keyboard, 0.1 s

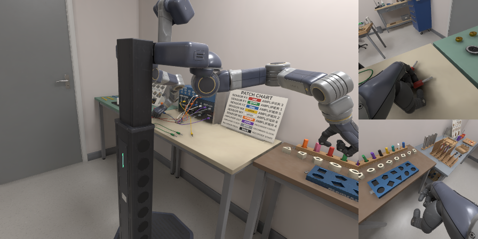R 510 248 552, 2 90 44, 90 18 -40, 10, tips 17 29 106, 18 65 108, 6 43 74, -10 40 66, -21 39 59. L -178 499 1583, -26 91 31, 77 0 64, 10, tips 18 -29 107, 17 -65 109, 7 -43 74, -10 -40 66, -22 -39 59. Base. Camera 496, 2 30 95, 100 -6 0

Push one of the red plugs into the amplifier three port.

R> x1 L> z2
